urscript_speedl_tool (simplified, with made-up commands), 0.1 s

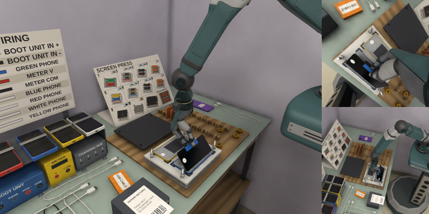R 111 463 609, 54 74 -41, -55 67 50, 0, tips 15 39 124, 24 52 125, 6 52 125. Base. Camera 563, 0 46 89, 100 -1 0

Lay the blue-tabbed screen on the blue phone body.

speedl(in_tool([0.000, -0.010, 0.010, 0.00, -0.05, -0.01]), a=5)
rq_move(255)
set_thumb([0.000, 0.000, 0.000])
set_index([0.000, 0.000, 0.000])
set_middle([0.000, 0.000, 0.000])
set_base([0.000, 0.000, 0.00])
